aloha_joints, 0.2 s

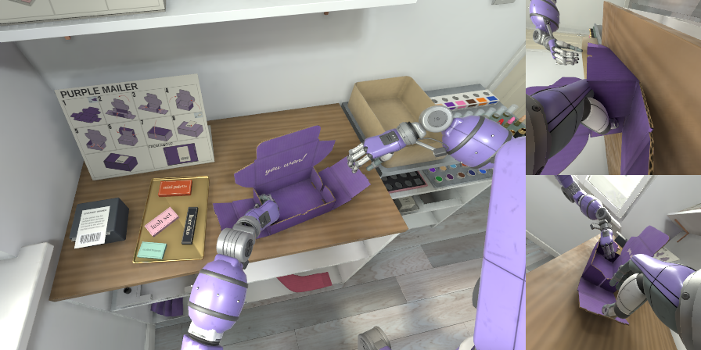R joints 107 59 -68 89 121 -64 -58, 555 -196 916, 11 22 -97, 20 95 24, 41, tips 15 19 125, 21 74 126, 4 75 125, -12 75 122. L joints 73 48 -46 104 73 -39 -75, 606 121 826, 77 -9 -64, 7 100 -5, 0, tips 12 -41 123, 22 -52 126, 4 -53 125, -13 -52 122. Torso joints 319. Base. Camera 253 271 1548, 52 -24 -82, -41 -91 0
[1.277, 0.844, -0.802, 1.821, 1.271, -0.672, -1.311, 0.00, 0.012, -0.041, 0.123, 0.022, -0.052, 0.126, 0.004, -0.053, 0.125, -0.013, -0.052, 0.122, 1.875, 1.037, -1.183, 1.557, 2.106, -1.121, -1.011, 0.43, 0.015, 0.019, 0.125, 0.021, 0.074, 0.126, 0.004, 0.075, 0.125, -0.012, 0.075, 0.122, 0.319, 0.000, 0.000, 0.000]

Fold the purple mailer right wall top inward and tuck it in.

[1.264, 0.837, -0.810, 1.802, 1.272, -0.651, -1.344, 0.00, 0.019, -0.070, 0.109, 0.019, -0.031, 0.116, 0.005, -0.045, 0.120, -0.012, -0.047, 0.120, 1.792, 1.111, -1.123, 1.459, 2.249, -1.140, -1.150, 0.42, 0.015, 0.019, 0.125, 0.021, 0.074, 0.126, 0.004, 0.074, 0.125, -0.012, 0.076, 0.122, 0.319, 0.000, 0.000, 0.000]
